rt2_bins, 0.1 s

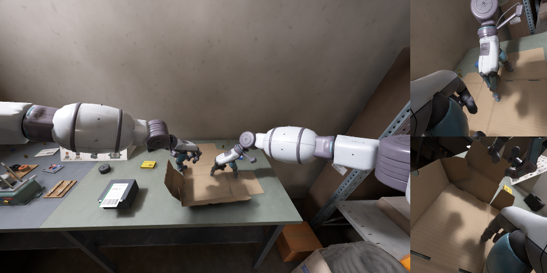R 751 -101 20, 0 1 -100, 6 100 1, 77, tips 24 -10 151, 22 120 155, 9 54 93. L 704 75 134, -1 -1 -100, -72 70 0, 20, tips 24 -30 133, 25 -86 136, 8 -54 93. Base. Head 0 33. Camera 212 0 621, 84 0 -54, 0 -100 0

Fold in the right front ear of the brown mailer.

0 128 128 128 128 128 128 96 128 128 128 128 126 129 128 128 128 126 121 127 130 129 142 212 128 128 128 128 128 128 128 128 128 128 128 128 128 128
